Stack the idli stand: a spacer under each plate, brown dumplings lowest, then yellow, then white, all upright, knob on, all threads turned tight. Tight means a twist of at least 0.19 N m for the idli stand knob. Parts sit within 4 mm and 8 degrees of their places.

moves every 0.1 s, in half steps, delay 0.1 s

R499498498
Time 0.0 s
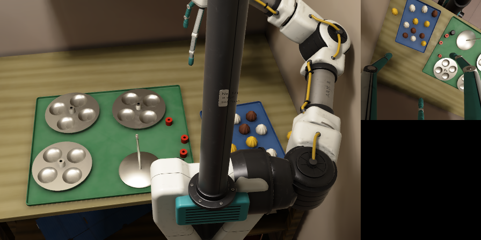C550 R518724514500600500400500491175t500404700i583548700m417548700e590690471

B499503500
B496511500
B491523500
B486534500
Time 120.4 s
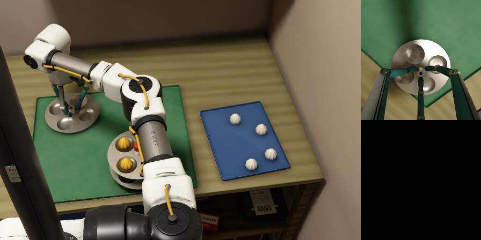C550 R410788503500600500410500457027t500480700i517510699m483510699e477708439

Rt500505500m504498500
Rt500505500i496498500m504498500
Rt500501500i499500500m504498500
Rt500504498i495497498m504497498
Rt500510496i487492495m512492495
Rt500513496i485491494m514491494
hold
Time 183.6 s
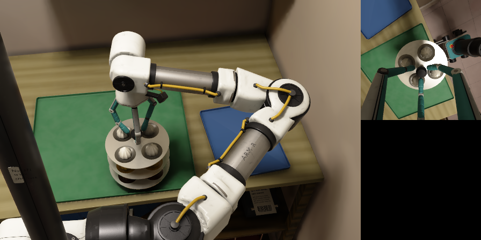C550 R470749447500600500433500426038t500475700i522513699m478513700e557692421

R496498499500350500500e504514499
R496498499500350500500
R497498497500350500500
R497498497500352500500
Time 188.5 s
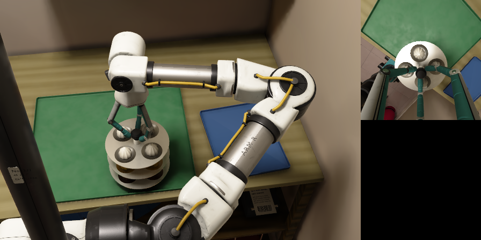C550 R470749447499600500593501537029t500481699i518510699m479510699e557680418

R499498498500354500500
R499498496500350500500t500497500i502502500m499501500
R499498498500350500500t500497501m500501500e506522501
R499498498500350500500
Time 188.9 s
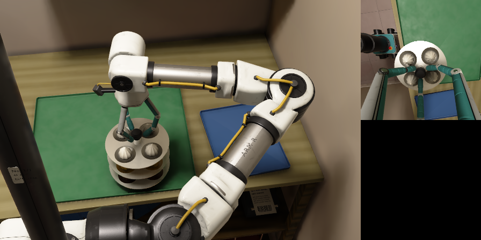C550 R470749447500600499539501592036t500477699i521512699m477512700e557683419

R499498498500352500500
R499498498500352500500e504518501
R499498498500352500500
R499498498502350500500
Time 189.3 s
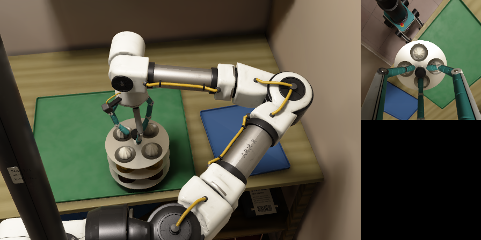C550 R470749447500600499467501595038t500475700i522512699m478513700e557686419

R499498498502350500500t500499500e504518499
R499498498500350500500
R498498500500352498500
R498498500500352498500e504518501
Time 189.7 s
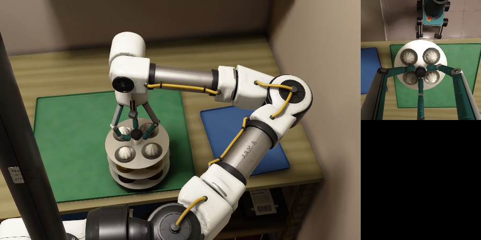C550 R470749447500600500404500530038t500474700i522512699m478513700e557688420

R496498499500352500500
R497498497500352500500
R497498497500352500500e504516499
R498498500500350500500
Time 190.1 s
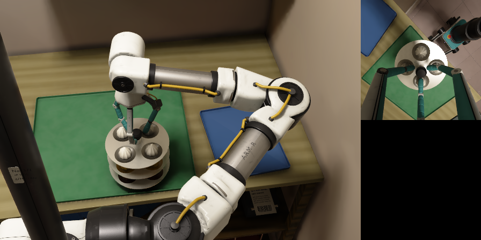C550 R470749447500600500414500450038t500474700i522512699m478513700e556691421

R499498498500350500500
R499496498502350500500
R497498497502352500500e502514499
R497498497502352500500
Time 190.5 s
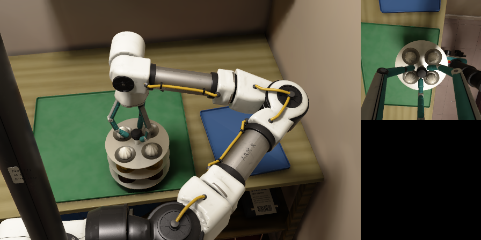C550 R470749447500600500479500402038t500474700i522512699m478513700e556694421

R497498497500352500500
R497498497500350500500
R499498498500350500500e500516500
R498496500502358500500t500503500i498499501m503499500
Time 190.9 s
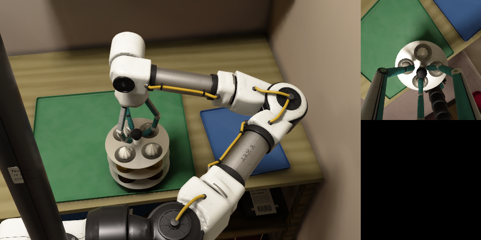C550 R470749447500600500558500418038t500474700i522512699m478513700e556696422

R499498498500392500500t500505500i497498501m505498500
R497498497500440500500t500505500i496498500
R497498497500514500500t500505500i495497500m504497500
R498498500500578500500t500502499i496498499m503498499e505490495
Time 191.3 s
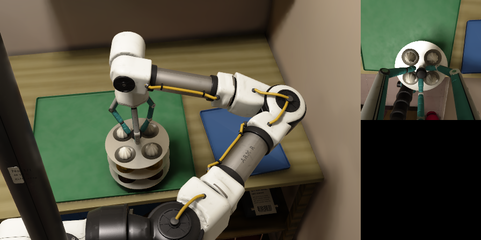C550 R470749447499600500595500470031t500479700i519511700m481511700e555698422

R498498500500622498500t500506498i490495497m510494497
R499498498500640500500t500511496i483491493m517490493
R499498498500646500500t500514495i479489491m521487491
R499496498502648500500m520487492e508486492
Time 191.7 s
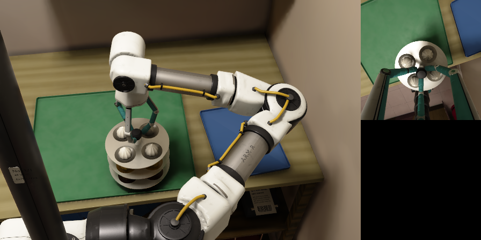C550 R470749447500600500575500434026t500482699i518509700m482511700e556696422

R497496497500648500500i478492492
R497496497500648498500t500507498i484496495m513490495
R497496497500650500500t500508498i483495495e503484495
R496496499500650500500t500510497i481494494m516488494
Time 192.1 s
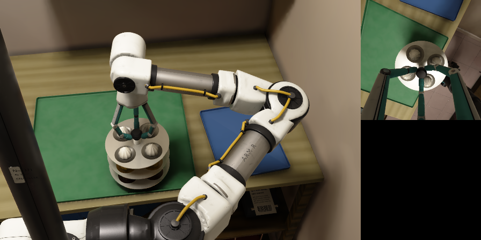C550 R470750447500600500503500400025t500483698i518507699m483511699e556694421

R496496499500650500500t500512496i478493492m518487493
R496496499500648500500t500513496i477493492e503484495
R494496499500648500500
R494496499500650500500
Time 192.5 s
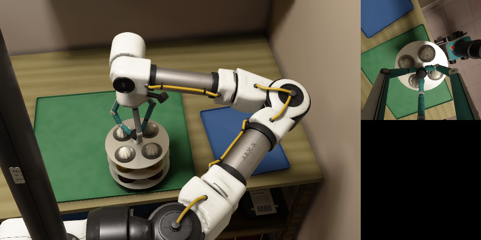C550 R471750447500600500421500439025t500483698i518507699m484511699e556691421

R494496499500650500500
R496496499500650500500e508486492
R496496499502650500500
R496496501502650500500
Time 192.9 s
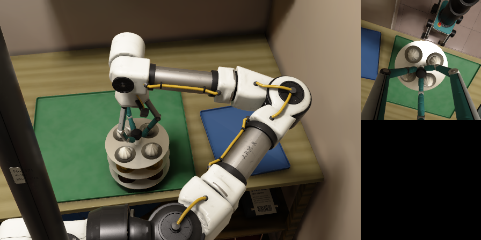C550 R471750446500600499401501517025t500482698i518507699m483510699e556689420

R496496501502648500500e506482491
R496496501500648500500t500514495i478495492
R496496501500650500500
R496496501500650500500
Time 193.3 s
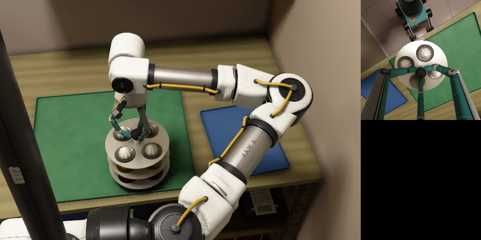C550 R470750446500600500437500578025t500482698i517507699m483509699e557686420

R498496501500650500500e506482491
R498496500502650500500
R498496500502650500500i481493493m521490492
R498496500502648500500
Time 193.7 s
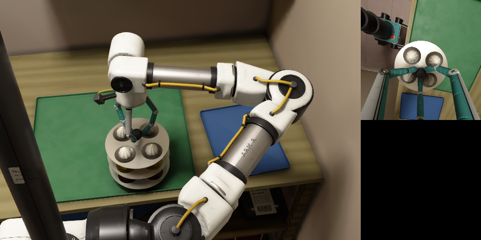C550 R470750446500600499526501597025t500482698i516508699m481509699e556683419

R498496500500648500500e504484493
R498496500500642500500
R498496500500604500500
hold
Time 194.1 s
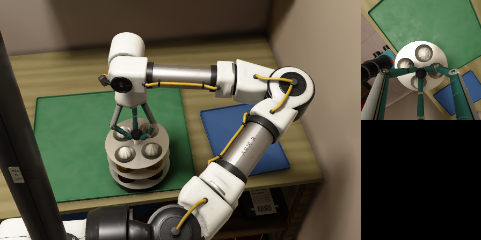C550 R470750447500600499588500547024t500483698i516508699m482510699e557680418

hold
hold
R499496498
hold
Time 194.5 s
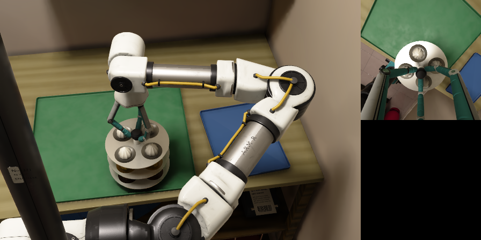C550 R470750447500600500597500523024t500483698i516509699m482510699e557680418

R499496498500504500500t500506498i490496497m511495496
R499496498500510500500t500501500i500500501m500500501
R499496498500486500500t500499500i501501500m499500500
R499496498500440500500t500499500m499500500
R499498498500394500500t500498499i501501499m499501499e504514501
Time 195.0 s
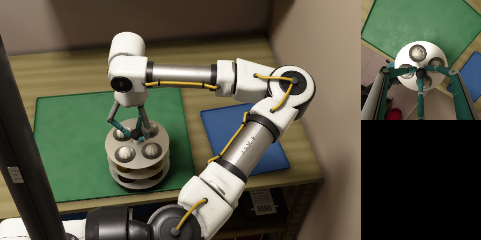C550 R470750447500600500598500521027t500482698i517509700m480511700e557680418

R499498498500366500500t500498500i502501500m498502500
R499498498500356500500t500498500i502501500
R499498498500352500500e504516501
R499498498500352500500t500499500i502501500
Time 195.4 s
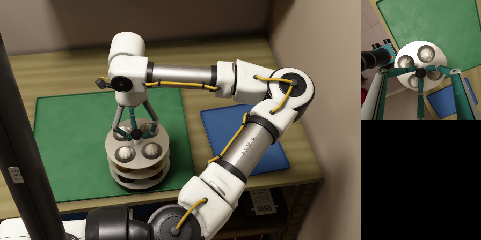C550 R470750447500600499565500576032t500479698i519510699m478512700e557682419

R499498498500352500500t500498501i502502500
R499498496500352500500i502501500
R499498498500350500500e504520501
R499498498500350500500t500499501
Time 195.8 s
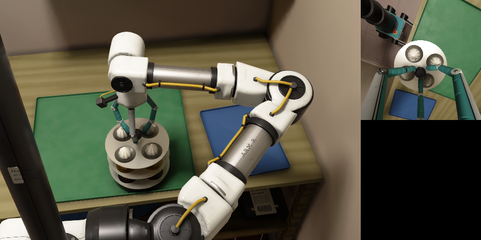C550 R470750447500600499498501600036t500477698i521512699m478512700e557685419

R499498498500350500500t500498501i501501501
R499498498500352500500e506520500
R498498500500352500500t500499500
R498498500500352500500
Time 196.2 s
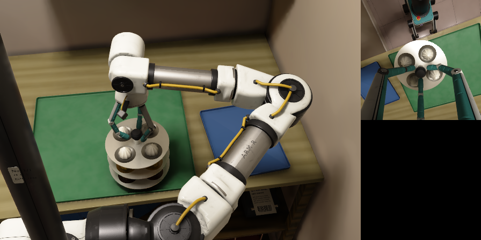C550 R470750447500600500418500558038t500475700i523513700m478512700e557688420

R498498500500350500500e502516500
R498496500500350500500
R499496498502352500500
R497498497502352500500
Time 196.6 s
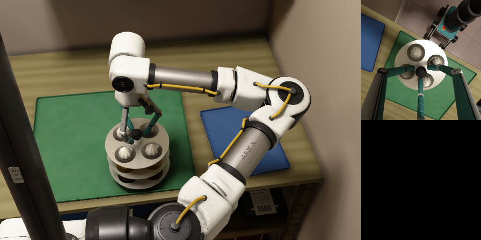C550 R470750447500600500401500489039t500474700i523513700m478512700e557690420

R497498497502352500500e502512499
R497498497500350498500
R497496497500350498500
R497498497500350500500
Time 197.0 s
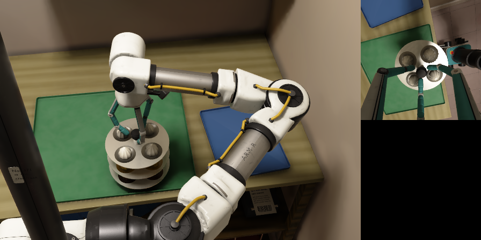C550 R470750447500600500450500414039t500474700i523513700m478512700e556692421

R499498498500352500500
R499498498500352500500e502514499
R499498498500352500500
R497498497500352500500
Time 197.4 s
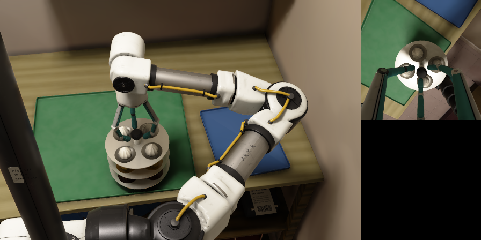C550 R470750447500600500530500405039t500474700i523513700m478512700e556695421

R497498497500352500500
R498498500502372500500t500505500i495497500m505498500
R499498498500410500500
R499498498500474500500t500505500i495497500m505498500e507502496
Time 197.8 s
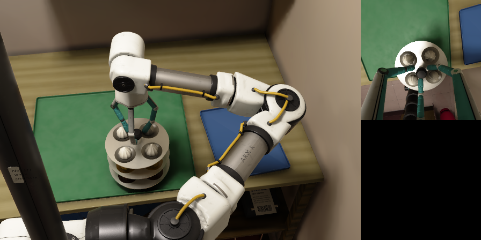C550 R470750447500600500590500456036t500476700i522512700m479512700e555698422

R499498498500548500500t500501499i497499499m503499499
R498498500500604500500t500506498i491495497m509495497
R498498500500634500500t500511496i484491494m516491494e510486492
R497498497500644500500t500512496i482491493m518489493
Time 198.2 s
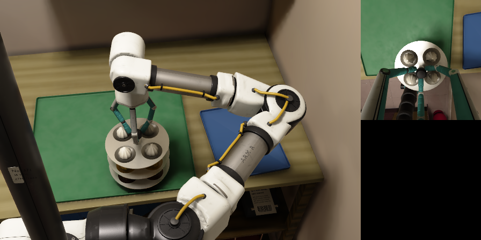C550 R470750447500600500586500450027t500481699i518509699m482511700e556697422

R497496497500648500500t500508498i485493495m514491495
R497496497500648498500t500507498i485494495
R497496497500650500500t500508498i483494495m514490495e503484495
R497496497500650500500t500510497i481493493m516489494
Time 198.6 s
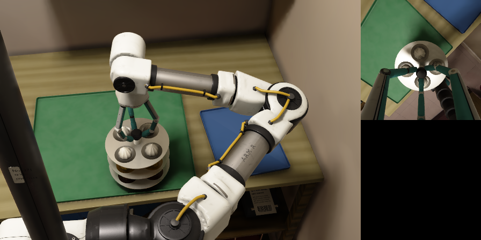C550 R470750447500600500523500403025t500483698i518508699m483511699e556695421

R497496497500650500500t500512496i479492492m518488493
R497496497500648500500t500513496i477492492m518487493
R496496499500648500500e503484495
R494496499500648500500
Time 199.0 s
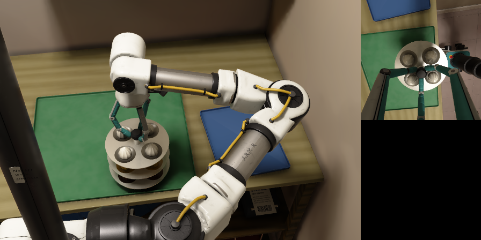C550 R471750447500600500444500417024t500483698i518507699m484511699e556693421

R494496499500650500500
R494496499500650500500
R496496499500650500500e504482493
R496496499500650500500i477494492m518489493
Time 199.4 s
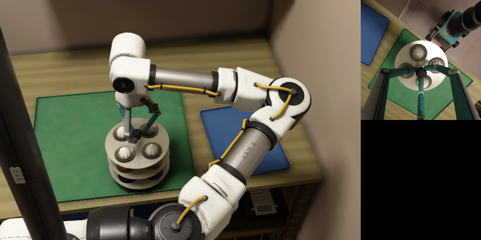C550 R471750447500600500403500476024t500482698i518507699m484510699e556690420

R496496499502648500500
R496496501502648500500
R496496501500648500500e504482493
R496496501500650500500
